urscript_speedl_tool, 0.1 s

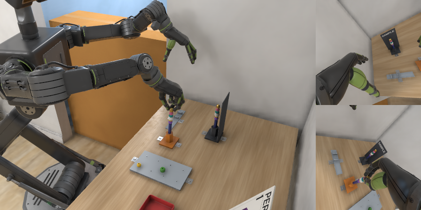R 41 563 825, 1 100 0, 98 -1 22, 4, tips 17 40 123, 23 56 124, 6 62 125, -10 43 57, -22 42 51. L 84 469 1042, 0 100 0, -99 0 14, 96, tips 15 12 123, 21 -106 124, 4 -106 125, -13 -107 122, -28 -104 102. Base. Camera 1515, -1 56 83, 100 1 0

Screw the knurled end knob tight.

speedl(in_tool([-0.003, -0.003, 0.015, 0.00, -0.03, -0.67]), a=5) # right
rq_move(255) # right
set_thumb([0.000, 0.000, 0.000]) # right
set_index([0.000, 0.000, 0.000]) # right
set_middle([0.000, 0.000, 0.000]) # right
set_ring([0.000, 0.000, 0.000]) # right
set_little([0.000, 0.000, 0.000]) # right
speedl(in_tool([0.004, -0.001, 0.000, 0.00, 0.00, 0.00]), a=5) # left
rq_move(0) # left
set_thumb([0.000, 0.000, 0.000]) # left
set_index([0.000, 0.000, 0.000]) # left
set_middle([0.000, 0.000, 0.000]) # left
set_ring([0.000, 0.000, 0.000]) # left
set_little([0.000, 0.000, 0.000]) # left
set_base([0.000, 0.000, 0.00])
